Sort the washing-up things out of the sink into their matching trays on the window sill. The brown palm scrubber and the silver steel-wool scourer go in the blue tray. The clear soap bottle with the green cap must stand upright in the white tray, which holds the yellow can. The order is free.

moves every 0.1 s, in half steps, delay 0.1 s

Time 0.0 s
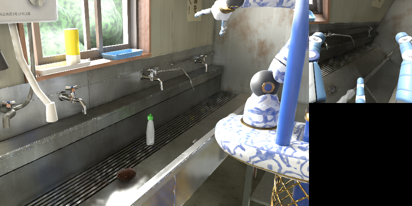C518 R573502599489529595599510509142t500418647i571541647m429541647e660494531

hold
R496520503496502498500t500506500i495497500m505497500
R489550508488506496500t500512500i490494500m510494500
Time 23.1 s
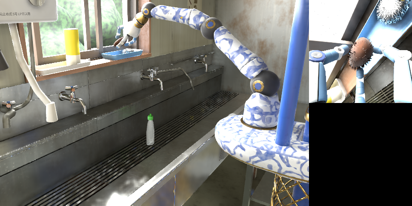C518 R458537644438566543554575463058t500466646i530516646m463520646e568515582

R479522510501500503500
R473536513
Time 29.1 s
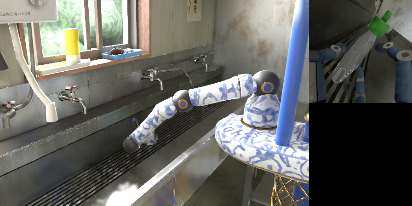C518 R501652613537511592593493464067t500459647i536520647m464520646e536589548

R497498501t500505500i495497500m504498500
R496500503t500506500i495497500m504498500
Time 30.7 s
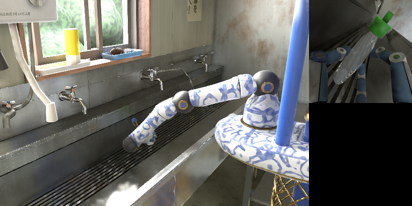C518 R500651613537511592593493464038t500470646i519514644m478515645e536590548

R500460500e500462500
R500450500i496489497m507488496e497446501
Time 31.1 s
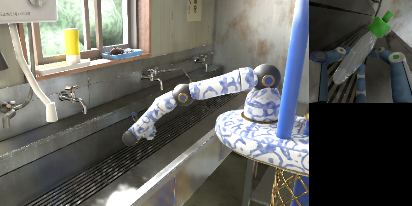C518 R500641613537511592593493464038t500469647i519513645m478515645e536579548

R501462498e502462501
R502458501i497489497m505488496e500460500
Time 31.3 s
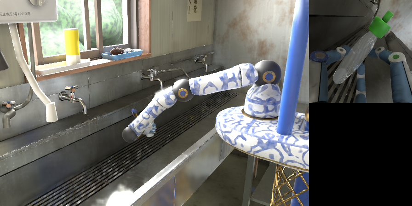C518 R500636613537511592593493464038t500469647i519513645m478514645e536575548

R502456501e500456500
R500460500e500460500
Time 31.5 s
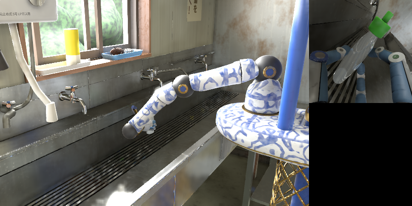C518 R500633613537511592593493464038t500469647i519513645m478514645e536570548

R500464500i498489497m505488496e500466500
R500472500e503476499
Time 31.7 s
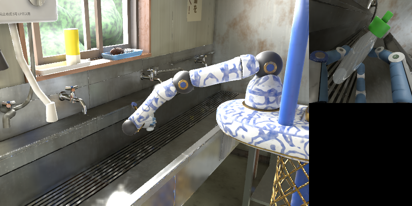C518 R500629613537511592593493464038t500469647i519513645m478514645e536566548

R500484500t500517494i499489498m504487497e505490498
Re504500500
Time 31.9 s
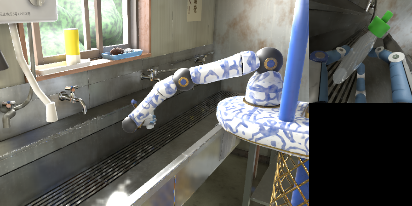C518 R500627613537511592593493464038t500468647i519513645m477514645e536565548

hold
hold
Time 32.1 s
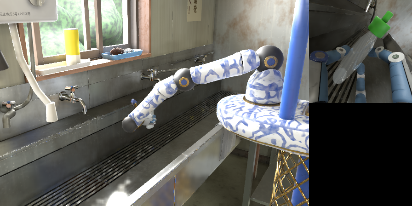C518 R500627613537511592593493464038t500468647i519513645m477514645e536566548

hold
R489474487493492501500
R477450475486482502500
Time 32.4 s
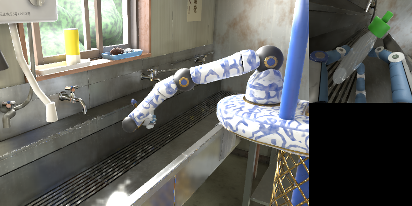C518 R500627613536511593593493464038t500468647i519513645m477514645e535561547

R468432466483476502500
R464424461483472502500
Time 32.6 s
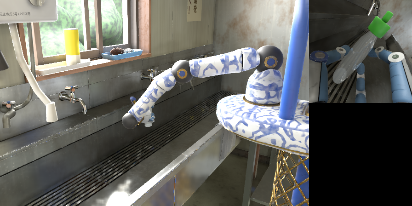C518 R496621610528517594596492473038t500468647i519513645m477514645e533546546

R463420458483468502500
R463420458486468502500
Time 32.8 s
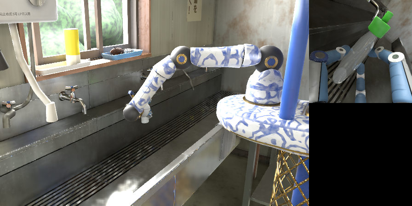C518 R491612605516523596599492485038t500468647i519513645m477514645e533531544

R462422460488468501500
R460422459492466503500
